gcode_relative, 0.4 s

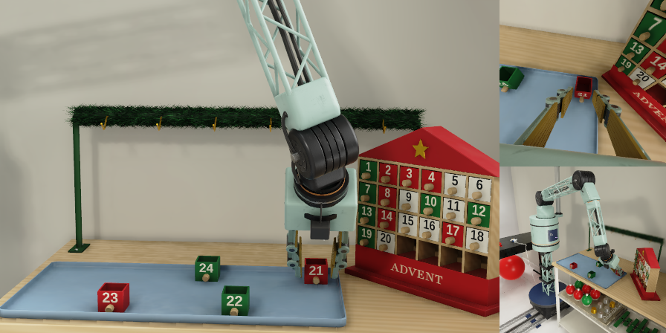R 866 60 48, 1 67 -74, 100 -2 0, 54. Base. Camera 796 -1362 448, -4 99 -15, 100 4 1

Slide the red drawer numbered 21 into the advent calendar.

G91 G1 X0.0 Y0.0 Z0.0 A0.0 B0.0 C0.0 S15.0
